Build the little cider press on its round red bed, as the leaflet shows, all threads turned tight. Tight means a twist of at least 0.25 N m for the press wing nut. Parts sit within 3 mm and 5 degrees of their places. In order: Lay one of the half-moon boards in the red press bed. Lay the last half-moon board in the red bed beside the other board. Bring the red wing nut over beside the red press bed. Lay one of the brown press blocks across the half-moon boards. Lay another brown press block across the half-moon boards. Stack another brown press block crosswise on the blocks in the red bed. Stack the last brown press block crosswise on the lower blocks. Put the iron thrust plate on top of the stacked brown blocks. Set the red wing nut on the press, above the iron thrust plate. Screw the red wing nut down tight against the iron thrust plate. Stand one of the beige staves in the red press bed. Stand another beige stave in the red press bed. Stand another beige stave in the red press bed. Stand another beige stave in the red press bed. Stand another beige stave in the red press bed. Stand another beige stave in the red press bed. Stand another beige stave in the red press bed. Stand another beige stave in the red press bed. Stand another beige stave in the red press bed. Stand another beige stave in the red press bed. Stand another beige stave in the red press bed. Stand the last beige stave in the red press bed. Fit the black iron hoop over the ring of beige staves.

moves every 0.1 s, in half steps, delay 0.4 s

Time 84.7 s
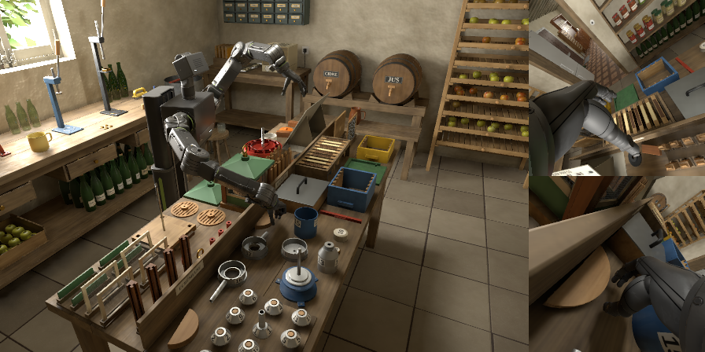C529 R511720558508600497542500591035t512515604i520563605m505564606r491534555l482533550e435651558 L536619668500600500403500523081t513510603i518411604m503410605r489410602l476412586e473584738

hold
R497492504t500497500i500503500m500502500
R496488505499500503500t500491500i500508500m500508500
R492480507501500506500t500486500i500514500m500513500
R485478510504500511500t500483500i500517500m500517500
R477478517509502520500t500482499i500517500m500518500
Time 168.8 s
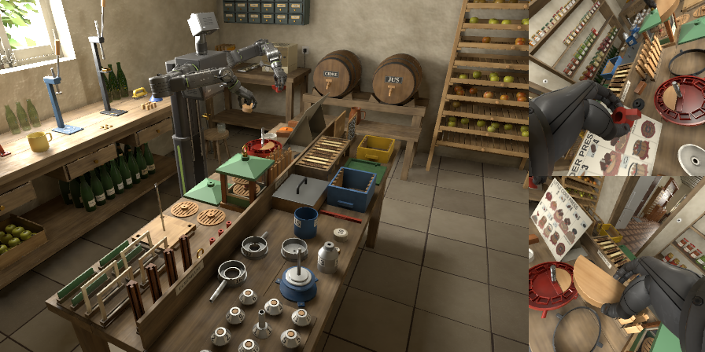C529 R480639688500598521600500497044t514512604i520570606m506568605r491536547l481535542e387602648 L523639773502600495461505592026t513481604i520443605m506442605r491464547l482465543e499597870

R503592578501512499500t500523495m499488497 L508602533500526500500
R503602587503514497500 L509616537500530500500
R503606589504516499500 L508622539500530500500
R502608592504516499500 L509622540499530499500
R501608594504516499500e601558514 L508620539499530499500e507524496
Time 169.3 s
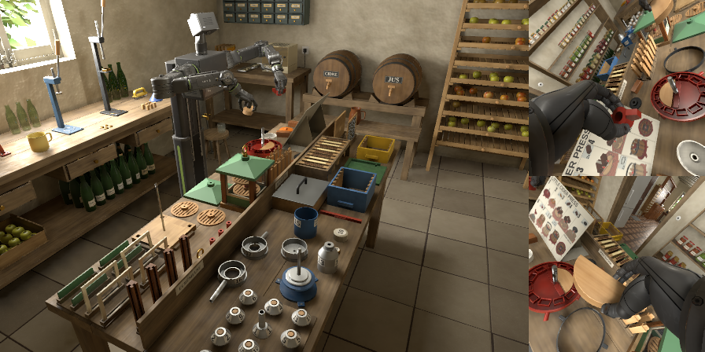C529 R480646692501598521600500494044t514512604i520570606m506568605r491536547l481535542e390603648 L524646775502600495466505594026t513481604i520443605m506442605r491464547l482465543e498600872

R501608594503516497500 L509612537499528499500
R502608592503516497500 L507592531500524497500
R503610587503516497500 L506568524501518499500
R503614581503516497500 L502540514
R502616571503516497500e565600551
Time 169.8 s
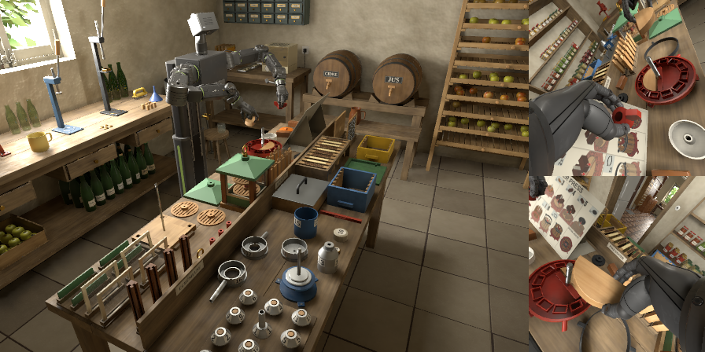C529 R482667709503598522599500484044t512512604i520569606m505568605r491536547l481535542e405612648 L526669782500600495486505599026t513481604i520443605m506442605r491464547l482465543e497607874

R506608560503514497500
R511594544502512496500
R513568529
R513544515
R508522506
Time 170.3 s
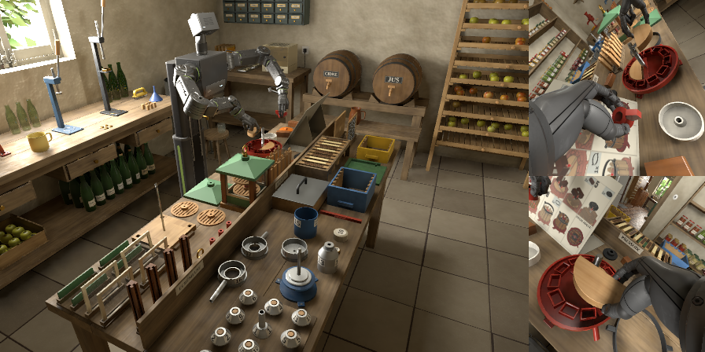C529 R483689726506597523596500473044t512512604i520569606m505568605r491536547l481535542e423630656 L527683786500600495497505600026t513481604i520443605m506442605r491464547l482465543e498610872

R504510502
Lt503479494i498511497
hold
Rt503523495
hold
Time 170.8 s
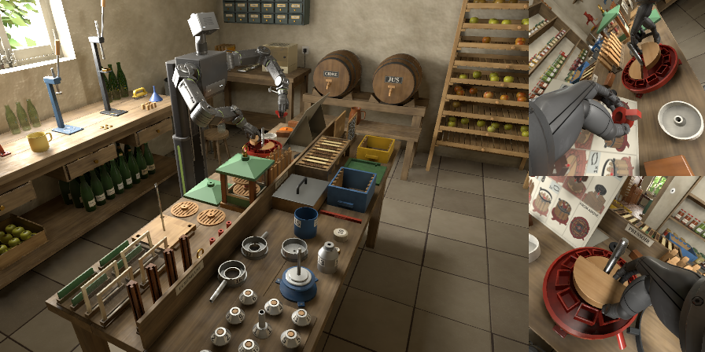C529 R486702732509597523595499468044t512512604i520569606m505568605r491536547l481535542e428640662 L527683786500600495497505600026t513481604i520443605m506442605r491464547l482465543e499610872

hold
hold
R497498497 L494498497
L493498495
hold
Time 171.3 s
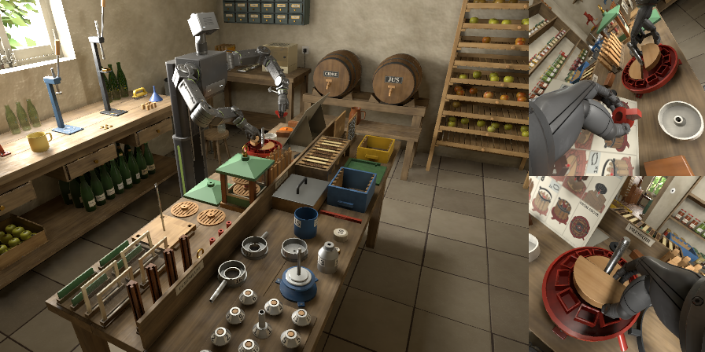C529 R486703732509597523595499468044t513512604i520569606m505568605r491536547l481535542e428641663 L527683786500600495497505600026t513481604i520443605m506442605r491464547l482465543e499610872

R496498498
hold
hold
R497502500
R500504500503500500500
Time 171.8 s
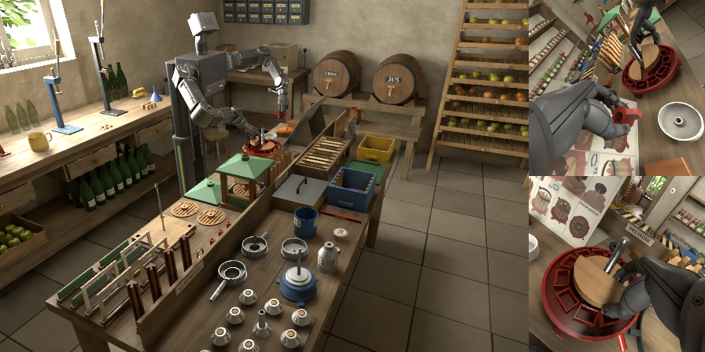C529 R486703732509597523595499468044t513512604i520569606m505568605r491536547l481535542e428641662 L527683786500600495498505600026t513481604i520443605m506442605r491464547l482465543e499609872

R504510502503502500500
R504514502503502500500
R503518503
R503520503
R500520503t500523495e507506507
R499520501 Lt501479494
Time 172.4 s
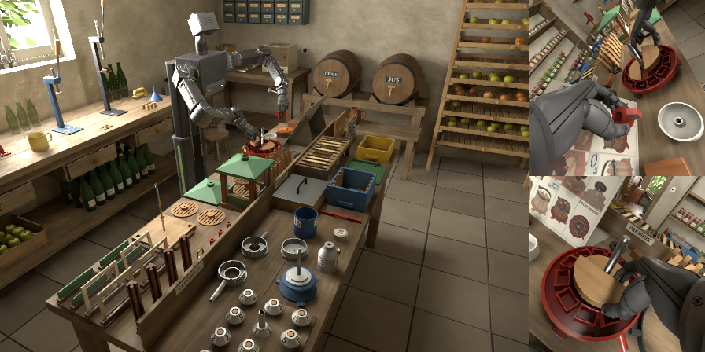C529 R486704732509597524595499468044t513512604i520569606m505568605r491536547l481535542e428641663 L527683786500600495497505600026t513481604i520443605m506442605r491464547l482465543e499609872

R499516501
R497514500499500501500
R497510500
hold
hold
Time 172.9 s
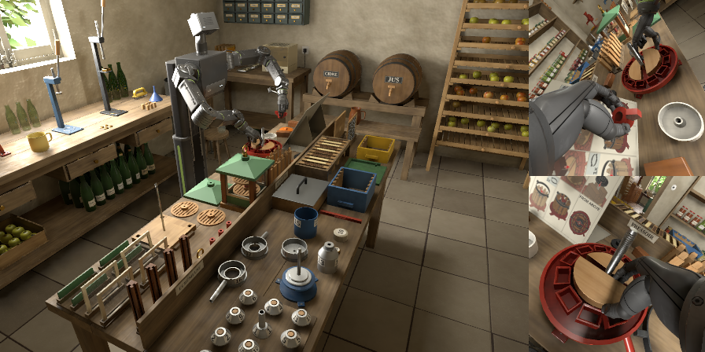C529 R487708732509597524594499467044t513512604i520569606m505568605r491536547l481535542e428643664 L527683786500600495497505600026t513481604i520443605m506442605r491464547l482465543e499609872

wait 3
R497504500
R499504501
hold
R497504503
hold
hold
R499502501
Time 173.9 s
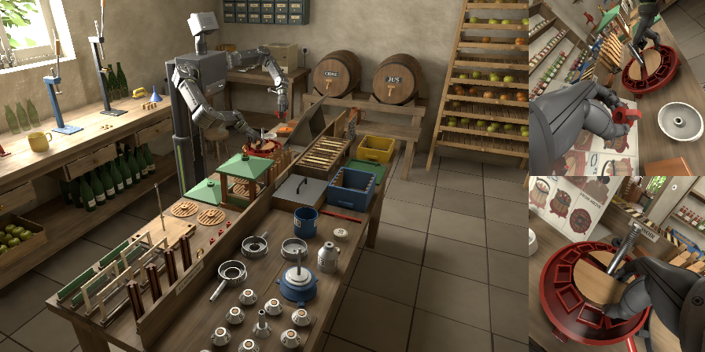C529 R487709732509597524594499467044t512511604i520569606m505568605r491536547l481535542e429643665 L527683786500600495497505600026t512481604i520443605m506442605r491464547l482465543e499609872

hold
R499496499501500499500t503523495
R499494499
R499494499506500497500
R497494497510502499500
R497498497513502499500
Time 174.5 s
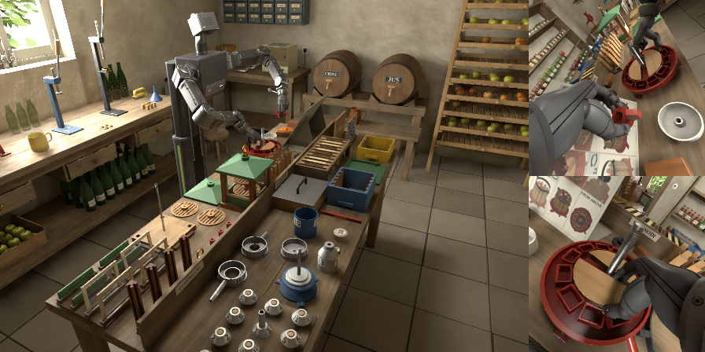C529 R487709733508597524594500467044t512512604i520569606m505568605r491536547l481535542e429644665 L527683786500600495497505600026t512481604i520443605m506442605r491464547l482465543e499609872

R496500496516502499500
R497502497516500499500
R496502496516500499500
R497502497513500499500
R497500497510500499500
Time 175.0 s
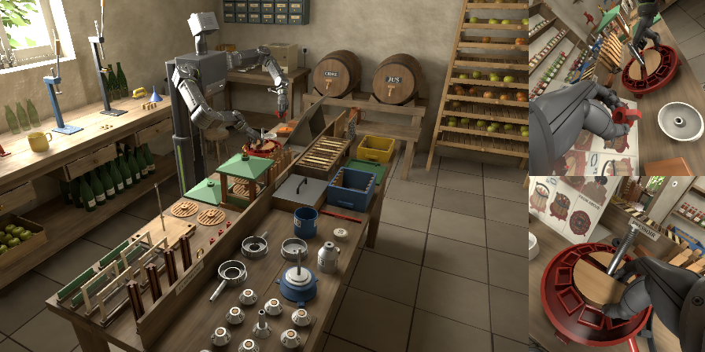C529 R487709733509595528594501467044t513511604i520569606m505568605r491536547l481535542e428643664 L527683786500600495497505600026t512481604i520443605m506442605r491464547l482465543e499609872

hold
hold
R497500500501500499500
hold
hold
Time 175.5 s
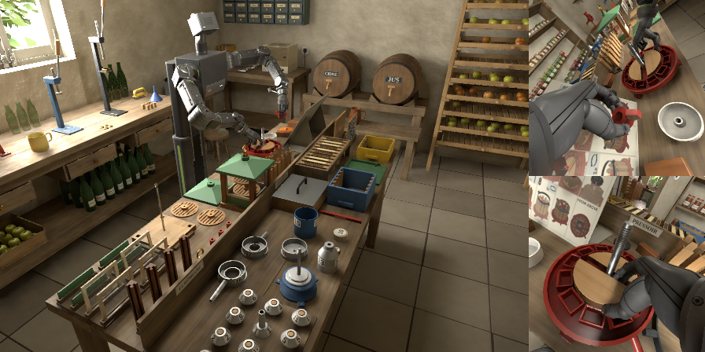C529 R487709732509593537594504467044t513511604i520569606m505568605r491536547l481535542e424643662 L527683786500600495497505600026t512481604i520443605m506442605r491464547l482465543e499609872

hold
Lt503479493i499511497m499510496
hold
R499500499
R497502497
hold
